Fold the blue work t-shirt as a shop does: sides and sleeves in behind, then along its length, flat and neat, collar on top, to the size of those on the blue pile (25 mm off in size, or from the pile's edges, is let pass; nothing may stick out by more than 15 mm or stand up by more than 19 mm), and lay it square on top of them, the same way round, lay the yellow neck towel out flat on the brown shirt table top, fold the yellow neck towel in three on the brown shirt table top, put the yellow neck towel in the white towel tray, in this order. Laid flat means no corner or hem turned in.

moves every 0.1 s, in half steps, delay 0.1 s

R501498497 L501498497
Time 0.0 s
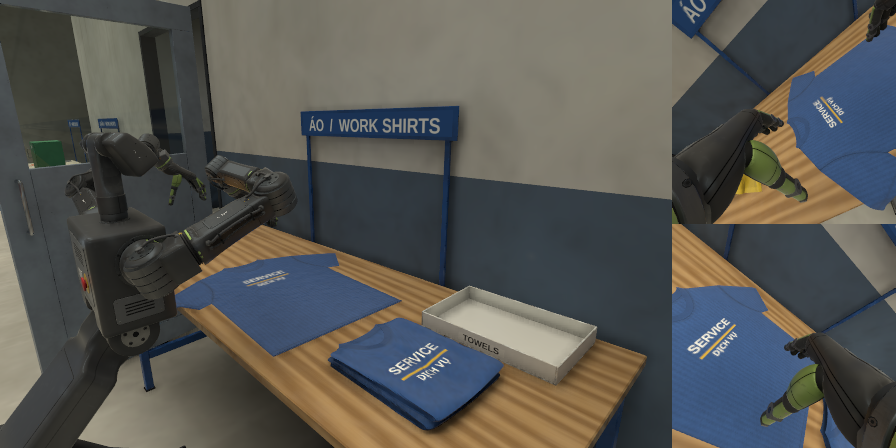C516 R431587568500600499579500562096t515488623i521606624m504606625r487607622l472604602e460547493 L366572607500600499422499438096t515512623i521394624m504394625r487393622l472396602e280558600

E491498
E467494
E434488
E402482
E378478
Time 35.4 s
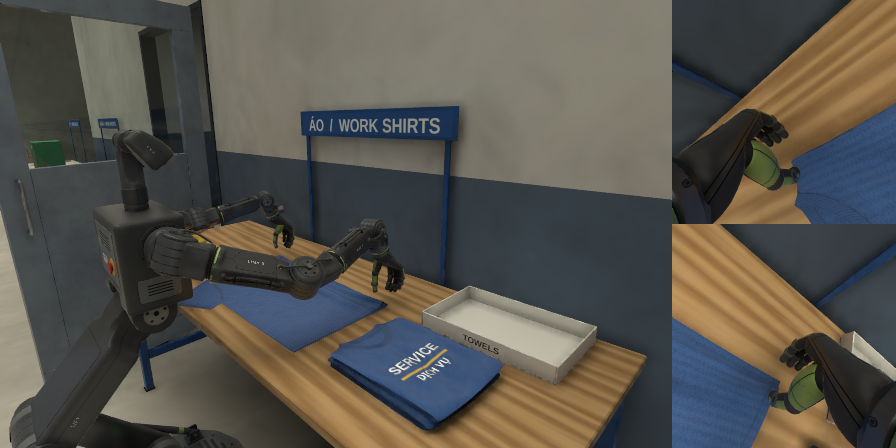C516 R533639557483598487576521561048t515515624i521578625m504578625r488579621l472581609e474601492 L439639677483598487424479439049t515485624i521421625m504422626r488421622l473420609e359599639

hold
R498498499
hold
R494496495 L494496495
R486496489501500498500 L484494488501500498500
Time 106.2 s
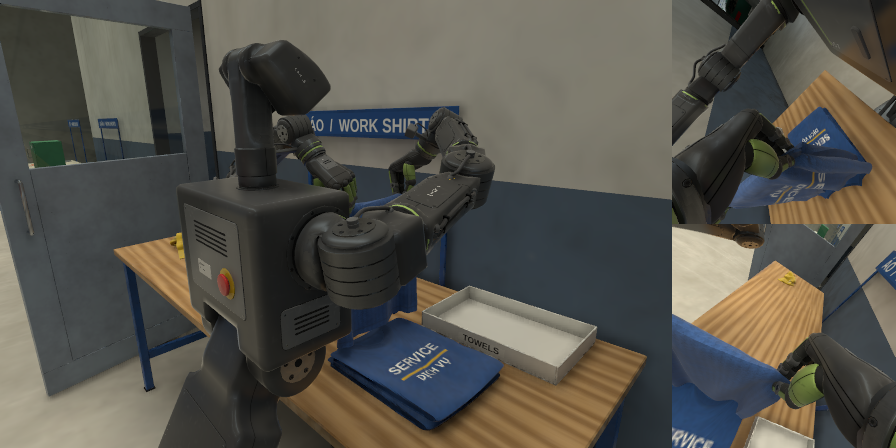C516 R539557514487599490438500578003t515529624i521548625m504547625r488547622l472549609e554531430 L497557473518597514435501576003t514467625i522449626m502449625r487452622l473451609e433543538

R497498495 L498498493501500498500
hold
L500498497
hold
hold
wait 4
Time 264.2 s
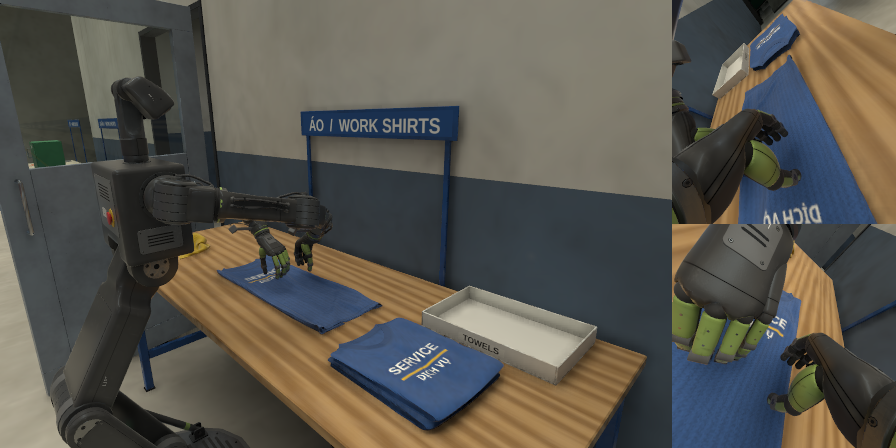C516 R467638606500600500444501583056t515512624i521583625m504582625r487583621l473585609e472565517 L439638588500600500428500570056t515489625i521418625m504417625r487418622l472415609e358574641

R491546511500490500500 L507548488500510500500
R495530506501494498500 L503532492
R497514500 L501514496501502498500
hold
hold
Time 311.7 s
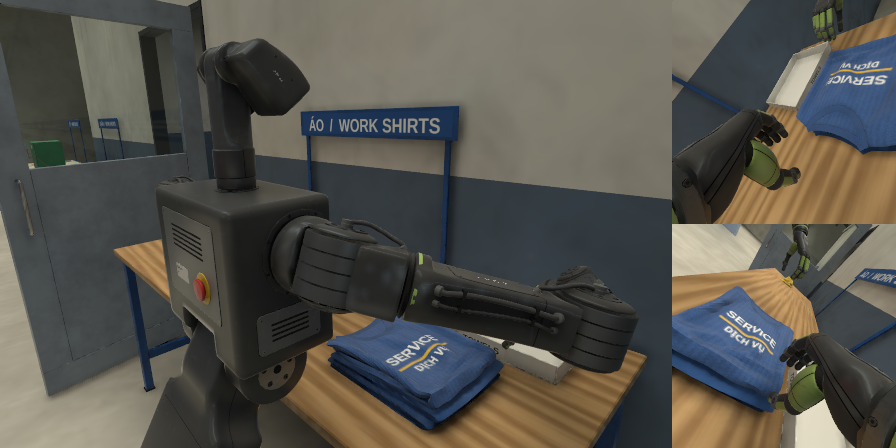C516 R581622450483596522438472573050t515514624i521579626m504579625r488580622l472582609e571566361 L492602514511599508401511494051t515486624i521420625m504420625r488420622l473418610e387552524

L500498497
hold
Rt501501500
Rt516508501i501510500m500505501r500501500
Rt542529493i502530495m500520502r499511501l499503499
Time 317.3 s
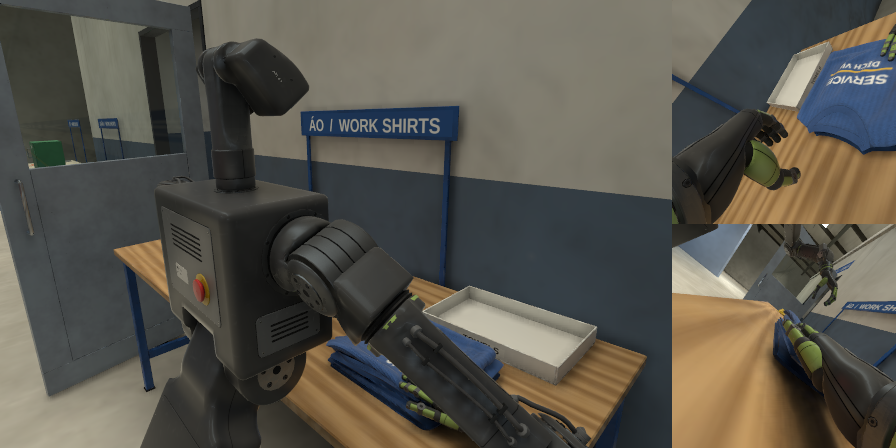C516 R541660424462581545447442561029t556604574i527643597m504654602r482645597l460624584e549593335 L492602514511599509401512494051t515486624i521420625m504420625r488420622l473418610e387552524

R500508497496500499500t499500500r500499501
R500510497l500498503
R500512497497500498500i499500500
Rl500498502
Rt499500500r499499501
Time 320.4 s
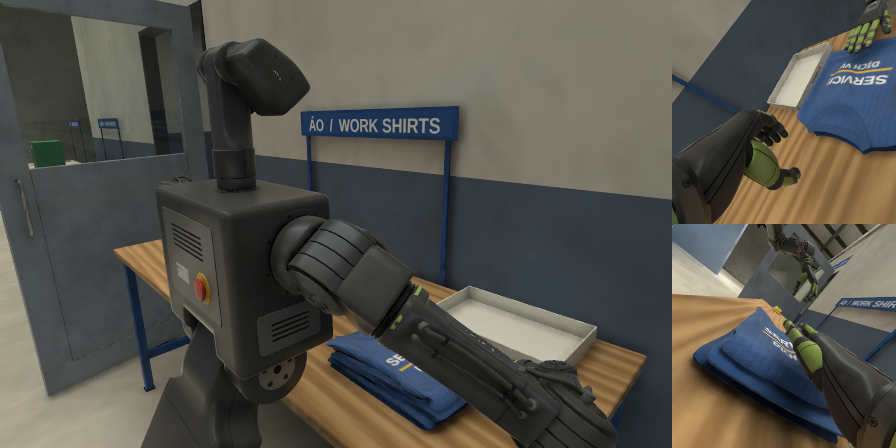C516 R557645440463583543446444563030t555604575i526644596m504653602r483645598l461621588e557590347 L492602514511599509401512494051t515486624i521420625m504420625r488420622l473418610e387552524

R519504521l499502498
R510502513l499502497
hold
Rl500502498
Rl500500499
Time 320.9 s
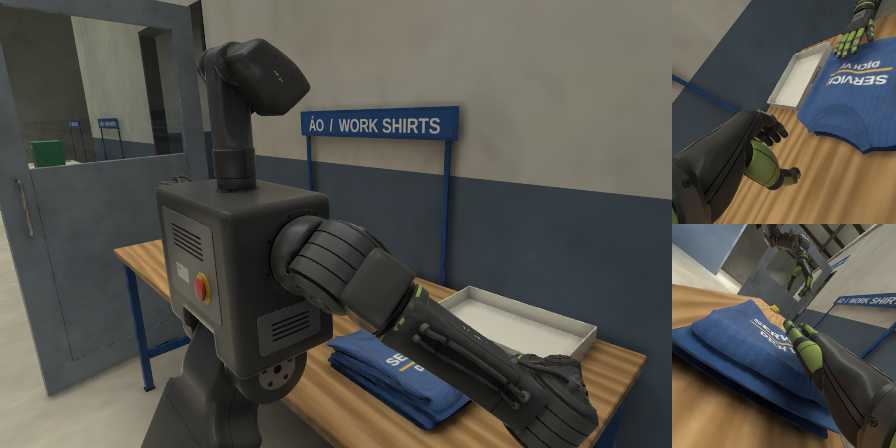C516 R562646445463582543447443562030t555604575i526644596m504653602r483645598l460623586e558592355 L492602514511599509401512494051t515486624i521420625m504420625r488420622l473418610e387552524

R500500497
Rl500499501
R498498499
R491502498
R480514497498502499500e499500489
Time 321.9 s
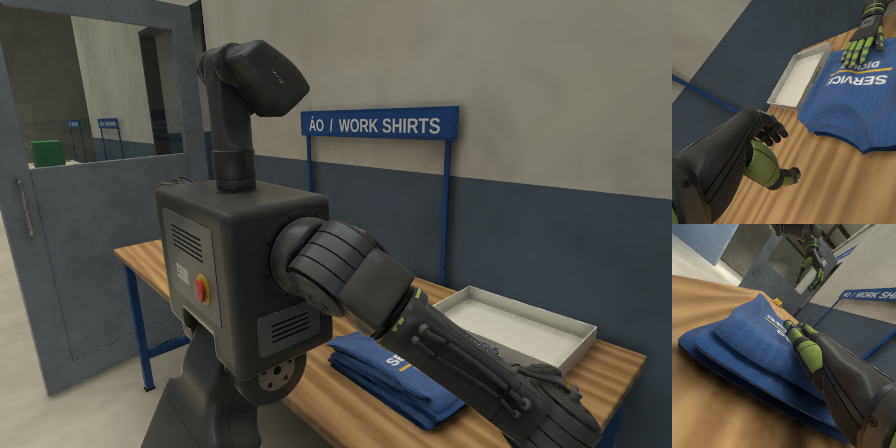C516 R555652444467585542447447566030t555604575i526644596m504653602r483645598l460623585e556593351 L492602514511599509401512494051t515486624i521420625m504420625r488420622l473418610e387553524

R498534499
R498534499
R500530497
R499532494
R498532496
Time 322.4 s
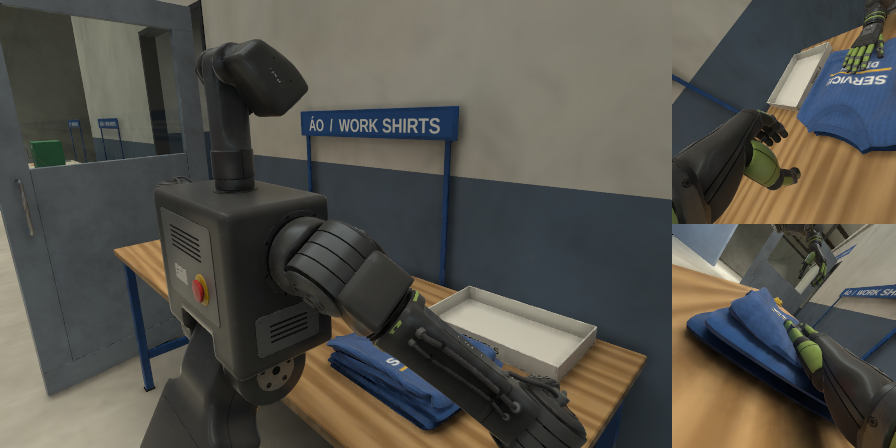C516 R555658445467584542448446566029t555604574i526644596m504653602r482645597l460623585e554596354 L491601514511599509401512494051t515486624i521420625m504420625r488420622l473418610e387552524

Rt501499500
hold
Rt501499501
hold
R495522493t502499502
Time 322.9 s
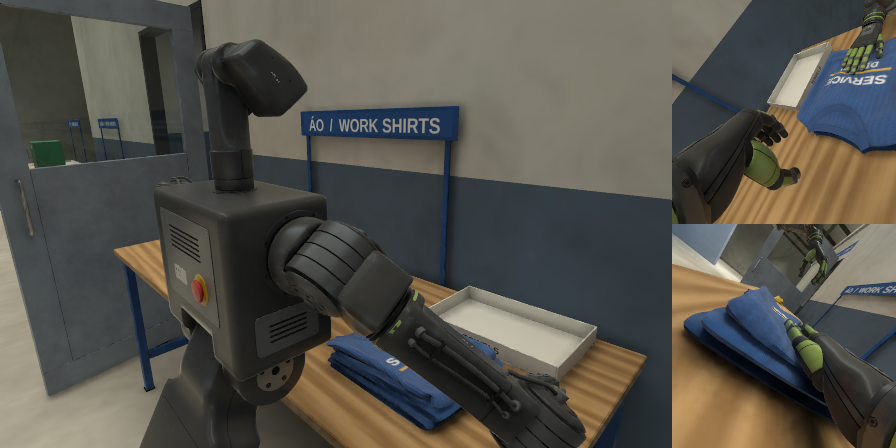C516 R555658445467585541447448567029t555605573i526644596m504653602r483645597l460623585e555596355 L491602514511599509401512494051t515486624i521420625m504420625r488420622l473418610e387553524

R497506495
R498488496r499500501e503490487
R500470500504502501500
R509460507504508501500t501499501
R529462521503516500500r500499500
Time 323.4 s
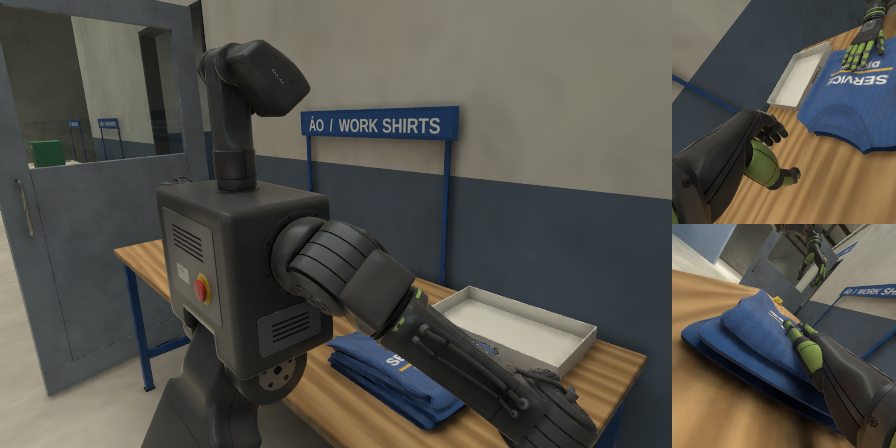C516 R556654445467585541448447567030t556603575i526644596m504653602r482645597l460623585e556594352 L492602514511599509401512494051t515486624i521420625m504420625r488420622l473418610e387553524

R542474531501522498500t499500499
R545490536500524500500t499501499
R542502534502522501500r501499500
R534510527502518501500r500503496
R522514517501512498500
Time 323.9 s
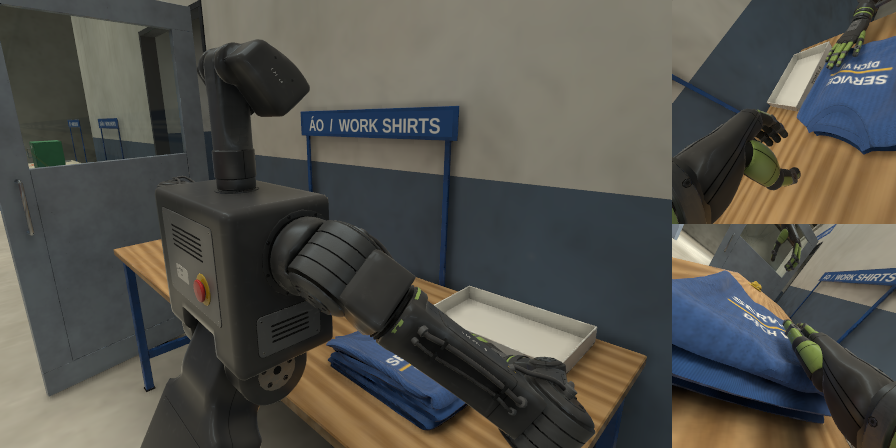C516 R567651453476585547462447576030t556604574i526644596m504653602r483641603l460623585e556594354 L492602514511599509401512494051t515486624i521420625m504420625r488420622l473418610e387552524

R508518506e499504514
R500526500
R498534499
R497536498
R498530499r500499500
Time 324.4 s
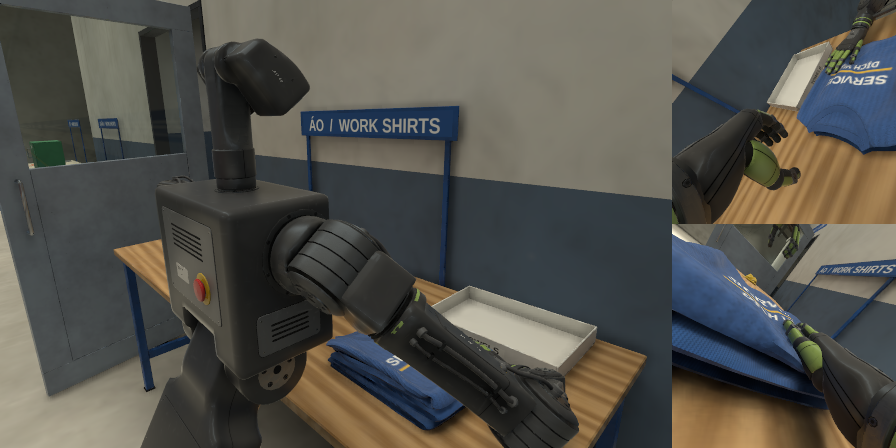C516 R569658455478585549465447577029t556604574i526644596m504653602r482642601l460623585e555597359 L492602514511599509401512494051t515486624i521420625m504420625r488420622l473418610e387552524

R498528496r500503496
Rr500500499
Rr500505493
Rr499504493
Rt500499501r499505492
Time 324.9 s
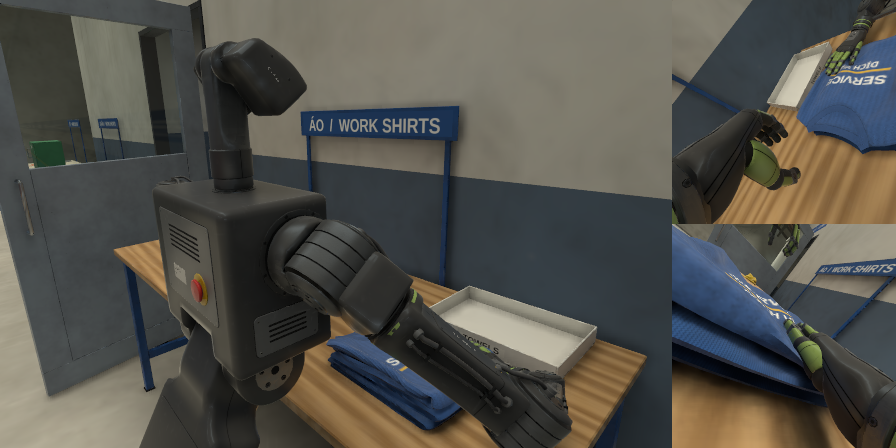C516 R569658455478584549465446577029t555604574i526644596m504653602r483643600l460623585e554598361 L491602514511599509401512494051t515486624i521420625m504420625r488420622l473418610e387552524

Rr500501496
R498518496r500501495
R497500495r500501497
R495480496t502499501r500500501
R494462498500502500500t502499501
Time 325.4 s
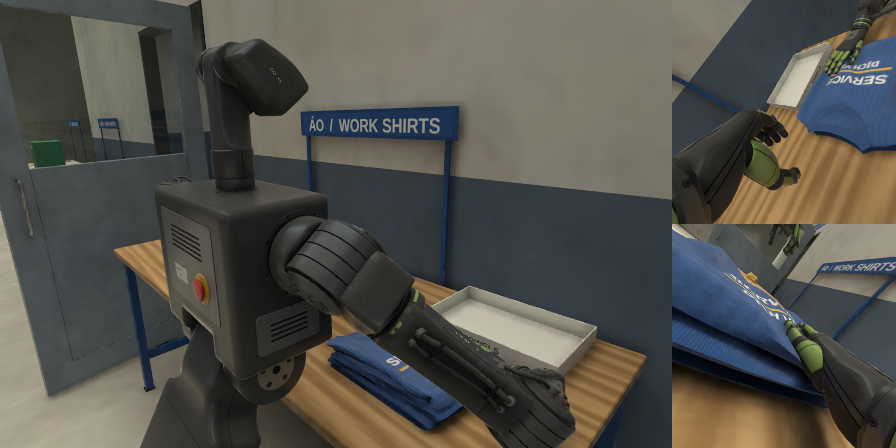C516 R569658455478585547464448578029t555604574i526644596m504653602r482646594l460623585e555597360 L492602514511599509401512494051t515486624i521420625m504420625r488420622l473418610e387552524

R484454500498506499500e513474467
R462460506495510496500
R441470510492512497500t499501499
R429478512491512495500
R426484516492514497500
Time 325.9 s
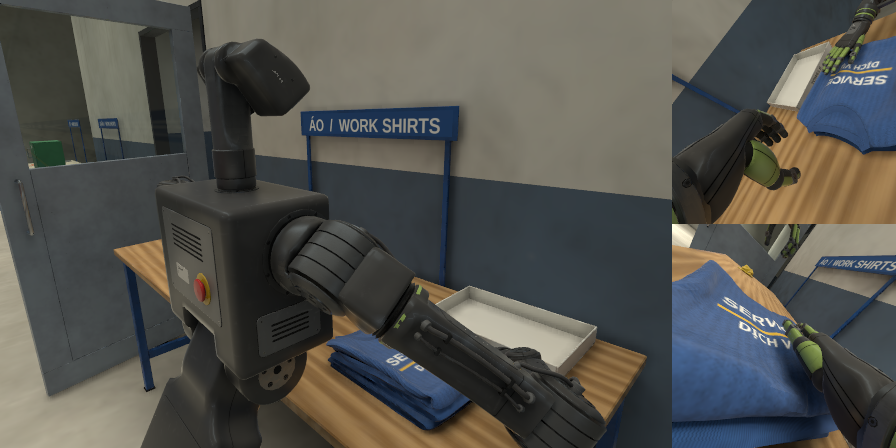C516 R560649457484588544470453583030t556604575i526644596m504653602r483645598l460623585e557591351 L492602514511599509401512494051t515486624i521420625m504420625r488420622l473418610e387552524

R431490516497514500500
R436498516500512500500
R438504517500512500500
R441506517500512500500
R450508514502510501500e532458553
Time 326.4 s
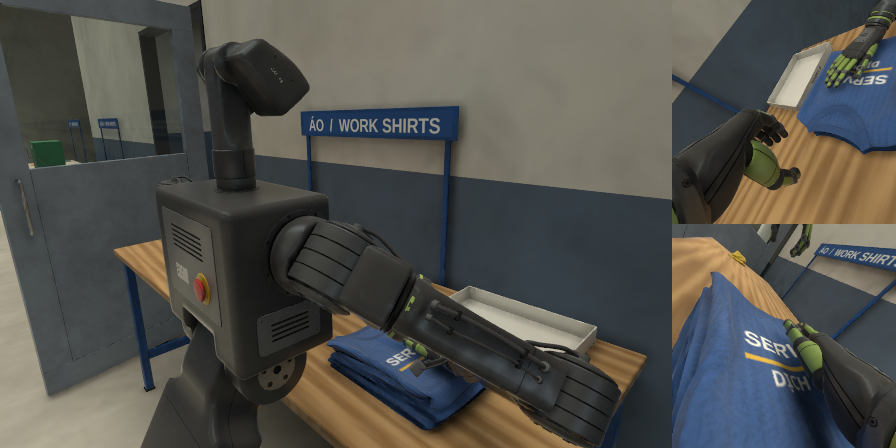C516 R542648462490590543480455587029t556604574i526644596m504653602r483645598l460623585e562584352 L492602514511599509401512494051t515486624i521420625m504420625r488420622l473418610e387552524

R468512508500506500500
R482520501
R494522498
R499532494
R502534497
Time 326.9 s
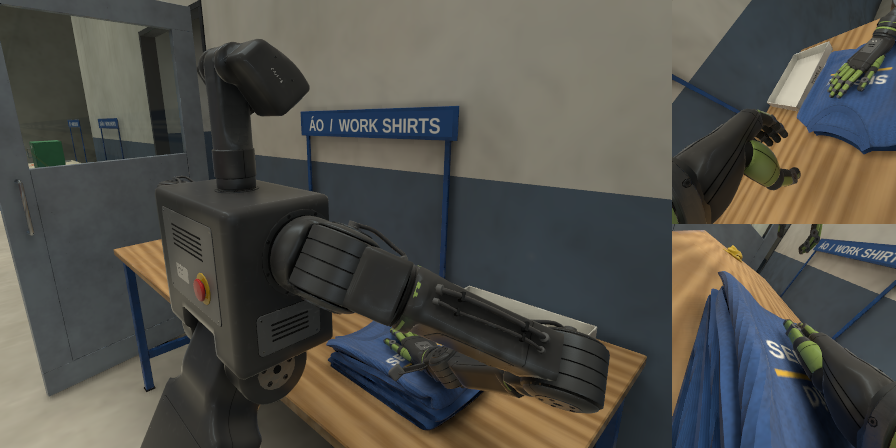C516 R536653464492590544483455588029t556604574i526644596m504653602r483645598l460623585e565581360 L492602514511599509401512494051t515486624i521420625m504420625r488420622l473418610e387552524

R501530498
R500522497
R498514496500502500500i501499502
hold
R500510497t500499501i501497503m500498502
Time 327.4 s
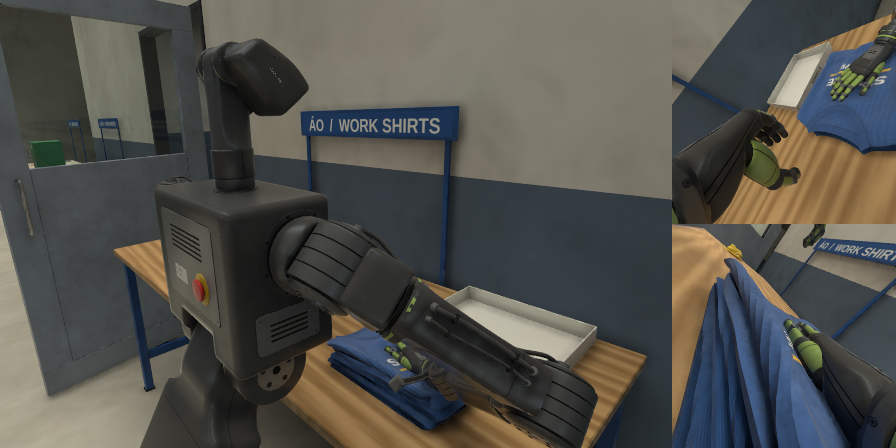C516 R537658464492589545484454587030t555605574i527645595m504655600r483646596l460623584e560590357 L492602514511599509401512494051t515486624i521420625m504420625r488420622l473418610e387552524

hold
Rm500498503r499498502
Rt501499501i500498503
Ri500497503r499498502
Rr499498503
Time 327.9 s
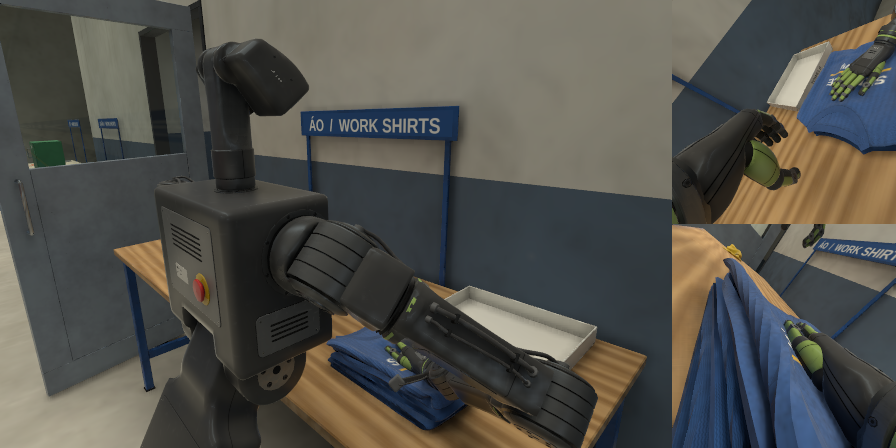C516 R537658464492589545484454587030t555604574i527645596m505654601r483645597l460623585e560590357 L492602514511599509401512494051t515486624i521420625m504420625r488420622l473418610e387552524

Rt501499500i500497503m499498502
Rl500499502
R498504496t502500500m499497502r499498502
R498484496l500498502
R499468494
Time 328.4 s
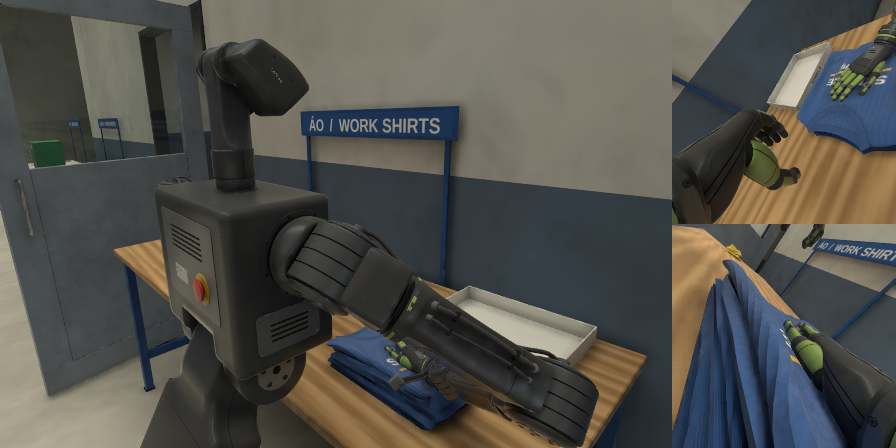C516 R536657464492589545484454587029t556604574i527643597m504653602r482644598l460623585e560589357 L492602514511599509401512494051t515486624i521420625m504420625r488420622l473418610e387552524

R497460490498498499500l500499500
R487462482502496501500t499500500i500501499m500501499r500501499l500501498
R465472464504494501500i500502498m500502499
R449482449504494501500
R445490446504494501500m500501499
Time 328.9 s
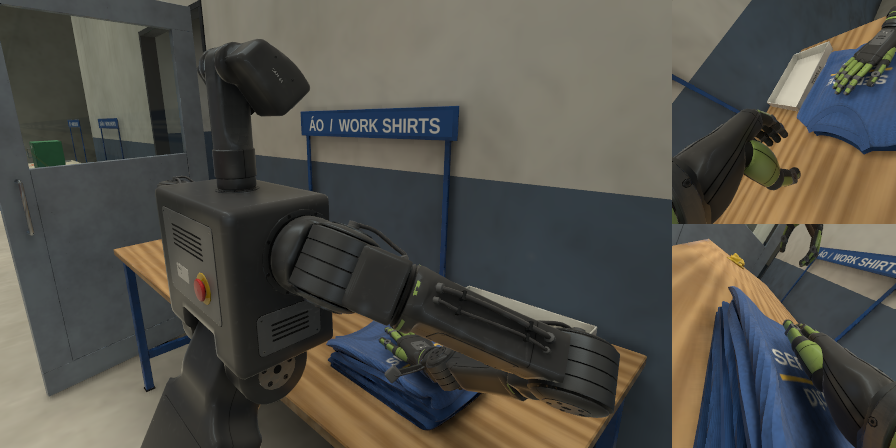C516 R531649458490588546481453586029t556604574i527643597m504653602r482644598l460622585e566579357 L492602514511599509401512494051t515486624i521420625m504420625r488420622l473418610e387552524

R447498448506492502500
R449506452506492502500
R452512454504494501500
R460512463504494501500
R474514474504496501500
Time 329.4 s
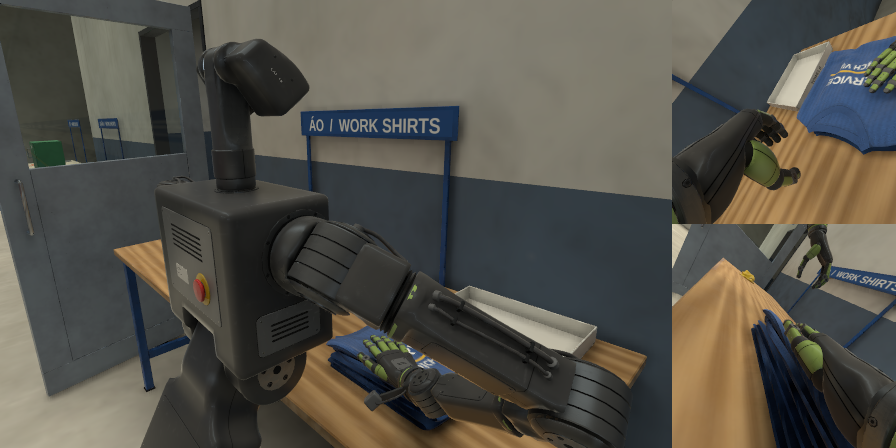C516 R518650445486586549477449583030t556604574i527643597m504653602r482644598l460622585e561582345 L492602514511599509401512494051t515486624i521420625m504420625r488420622l473418610e387552524

R487524487
R495532496502500501500
R497536500
R500534500
R500530497
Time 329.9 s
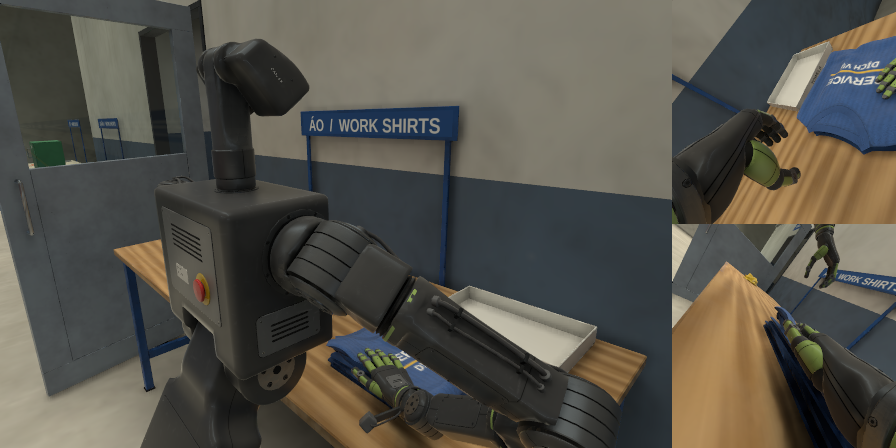C516 R515657443485585551476447581030t556604574i527644596m504653602r482644598l460622585e558587344 L492602514511599509401512494051t515486624i521420625m504420625r488420622l473418610e387552524

R501522498
R500514497r501500500
Ri500498503m501499501
Ri500497503m501499502l500499502
hold
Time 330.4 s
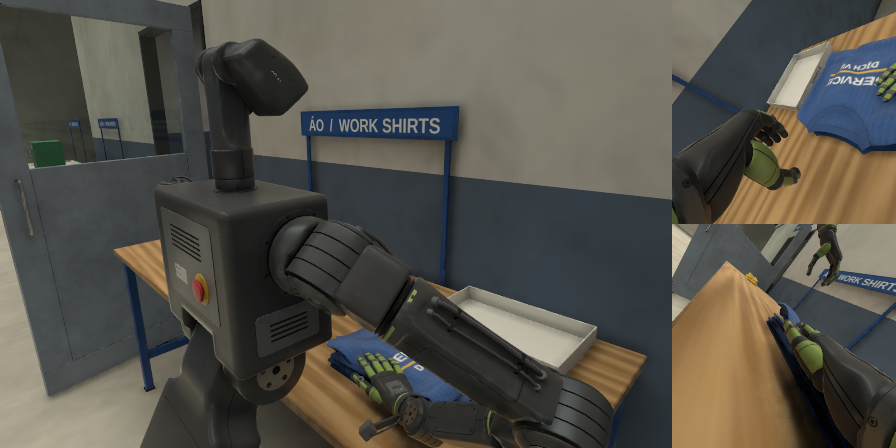C516 R515660444486584552476446581031t556604574i527646595m504654600r482646596l460623584e558588346 L492602514511599509401512494051t515486624i521420625m504420625r488420622l473418610e387552524

Ri500496504
R500502497m500498502r500498502
R500484497m500498502l500498502
R498468496i500497504
R496458499l499499501
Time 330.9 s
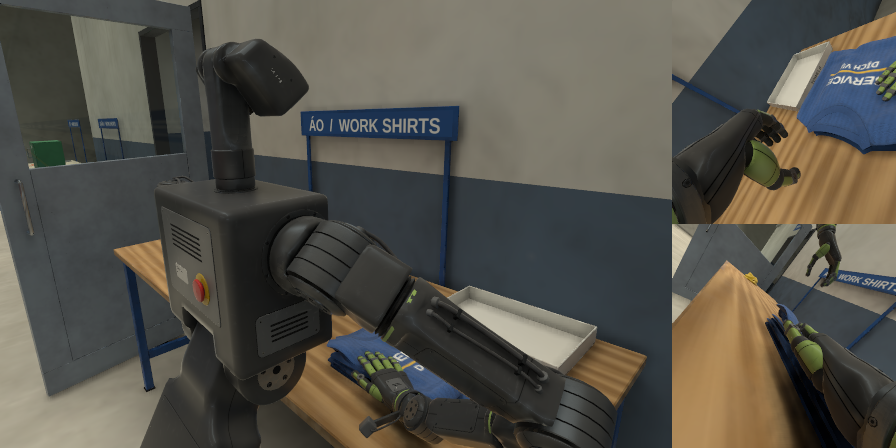C516 R515658444486585551476447581029t556604574i527643598m504653603r482644598l460622586e558588345 L492602514511599509401512494051t515486624i521420625m504420625r488420622l473418610e387552524

R488458508i500501500l500501499e499496494
R472468526502500501500i500502498m500501499r500501499l500501499e508502522
R459478539502502501500
R451486545
R448494546500502500500i500500499
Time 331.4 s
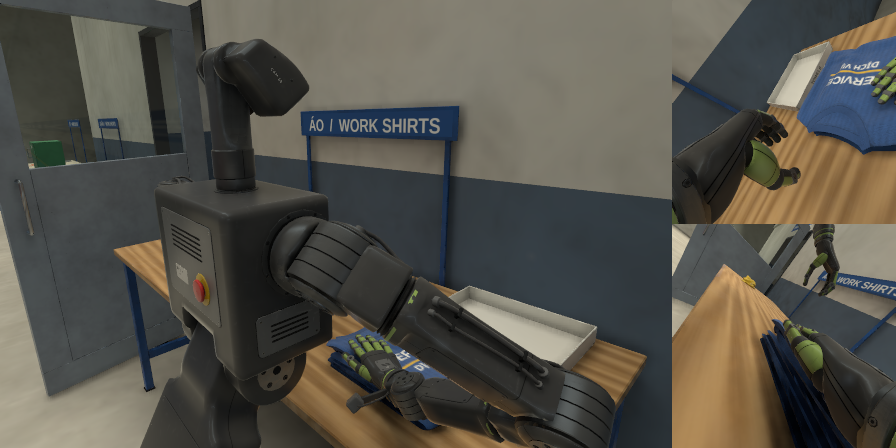C516 R509650450485585551477447581029t556604574i527642599m504654602r482645597l460623585e559587348 L492602514511599509401512494051t515486624i521420625m504420625r488420622l473418610e387552524

R451502543i500499500
R453506539501502498500
R461508533501502498500i500503496
R470510525500502500500
R486514512
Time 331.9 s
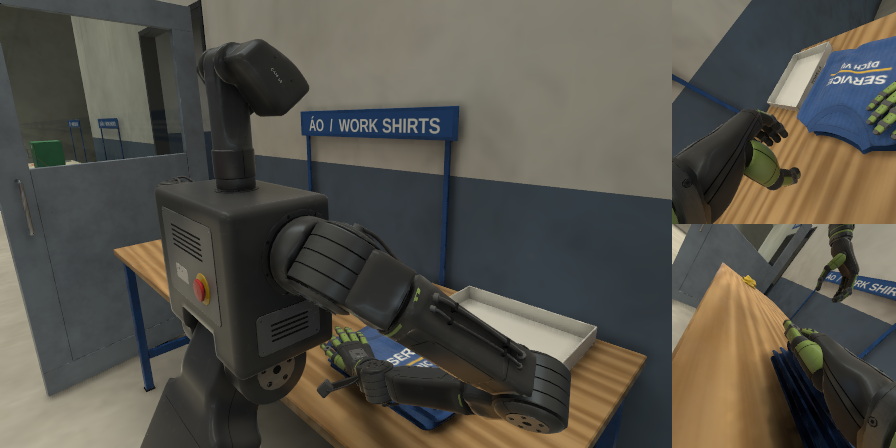C516 R497651461487585552478447582028t556604574i526639602m504654602r482645597l460623585e559593366 L492602514511599509401512494051t515486624i521420625m504420625r488420622l473418610e387552524

R496520502
R501528498
R500534497
R500530497
R500524497i501503496
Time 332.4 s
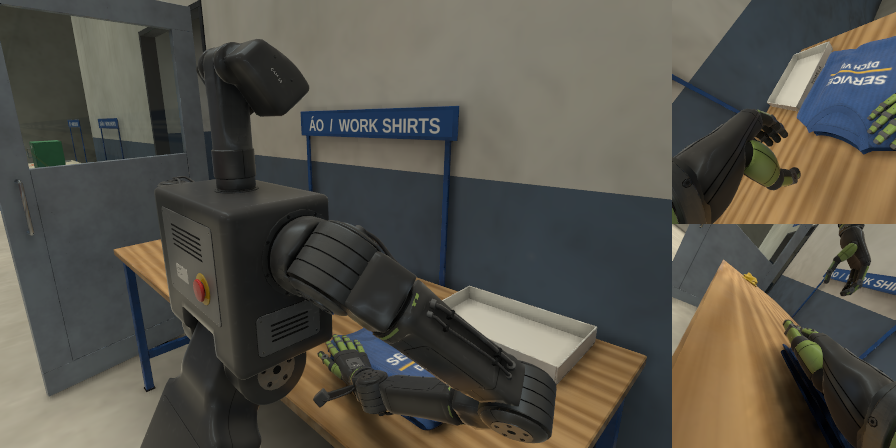C516 R496659462486585552478447582029t556604574i526641601m504654602r482645597l460623585e555598368 L492602514511599509401512494051t515486624i521420625m504420625r488420622l473418610e387552524

R500516497i501503495
Ri500500498m500499501
Ri500501498r500499501
Ri500501497r500499502l500498502
Ri501501496
Rr500498502l500498503
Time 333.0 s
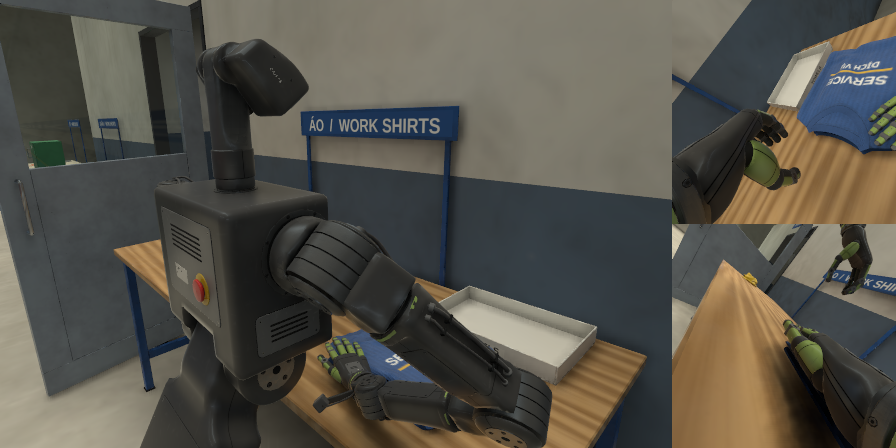C516 R495660462487584553478446581029t556604574i526642599m504654602r482646596l460624584e553600367 L492602514511599509401512494051t515486624i521420625m504420625r488420622l473418610e387552524

Ri501503493l500498503
Ri500501498m501499501
Ri500501501r500498502l500497504
Ri500501501
Ri499499503
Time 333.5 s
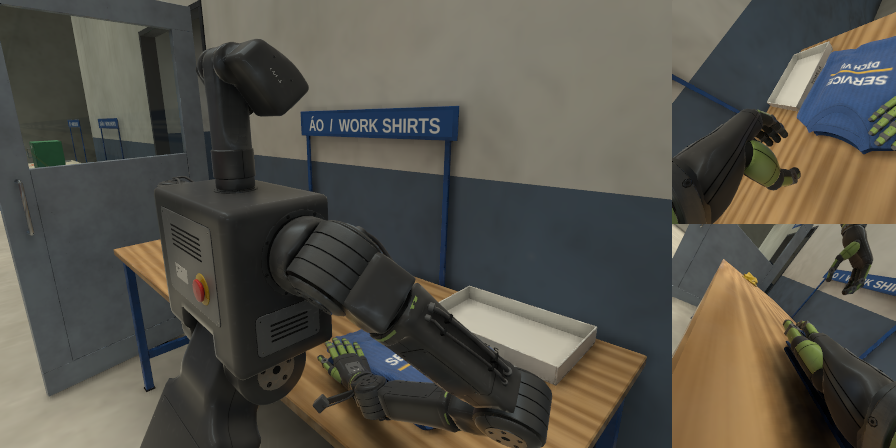C516 R496660462487584553478446581030t556604574i527645594m504653602r482645597l460624584e554600367 L492602514511599509401512494051t515486624i521420625m504420625r488420622l473418610e387552524

R501506496l500496504
R501496496496500502500r500498503
R500484497l500496503
R500464497496500502500
R499446494496500502500
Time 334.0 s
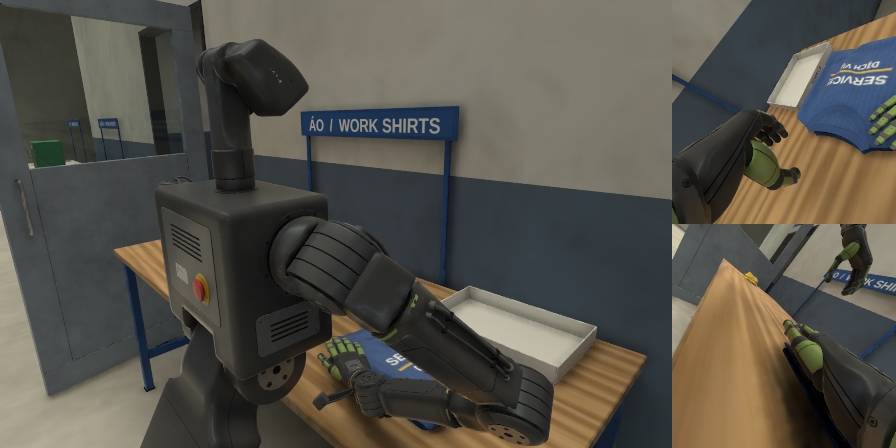C516 R496659462487585552478447582030t556604574i527644597m505653602r482644599l460621587e555598368 L492602514511599509401512494051t515486624i521420625m504420625r488420622l473418610e387552524

R508436493494500501500r500501499l500501499
R516438490491498498500m500501500r500501498
R534442483490496497500r500501498l500502499
R550446479488494496500l500502499
R566450475488494496500m499500500r500501499l500501499
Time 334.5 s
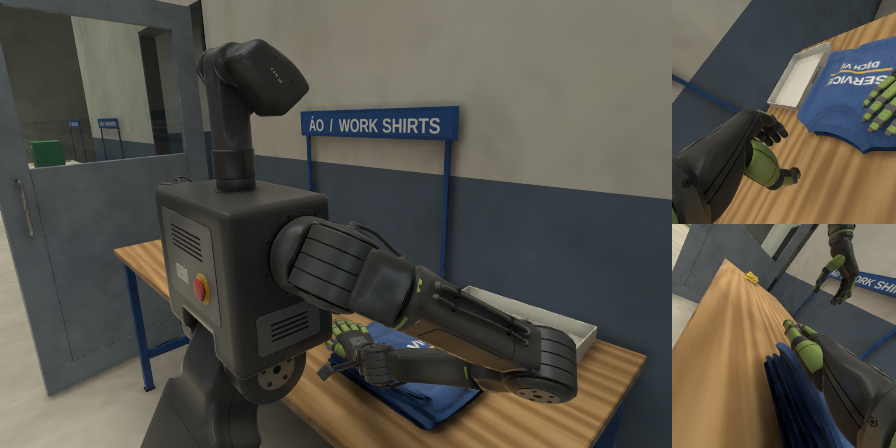C516 R500644460488588546477452585030t556604574i526644597m505654602r482644598l460621586e565584371 L492602514511599509401512494051t515486624i521420625m504420625r488420622l473418610e387552524

R574452472490496497500m499501499
R579456468490496497500
R580458467488496498500l500501499e518396468
R575460467490494497500m500501499e511394476
R570462469490492497500e504412470
